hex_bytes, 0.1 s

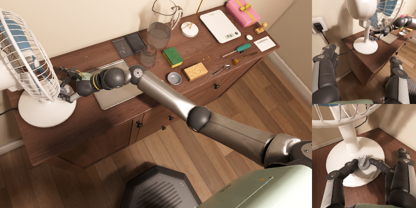R -253 701 345, -88 46 -5, -6 -1 100, 25, tips 0 -23 145, 23 86 142, 0 20 146, -23 85 142. L -392 551 46, 20 38 90, 97 1 -22, 126, tips 0 76 145, 23 -74 147, 0 -74 147, -23 -74 147. Camera 754, 15 90 40, 99 -17 0

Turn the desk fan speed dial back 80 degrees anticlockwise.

7FD7FC80C83B8087E1EC28008008008008317DC800800800800800800800800800800800800000800800800800800800800800800800800800
